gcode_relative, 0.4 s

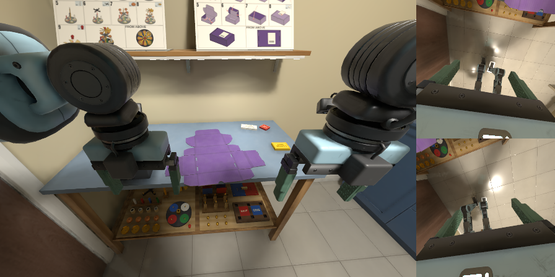R 387 -190 241, 0 0 -100, 0 -100 0, 110. L 413 124 224, 0 0 -100, 0 -100 0, 110. Base. Camera 232 0 465, 83 0 -56, 0 -100 0

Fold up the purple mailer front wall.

M100 (base) 57.9 -58.1 1.8
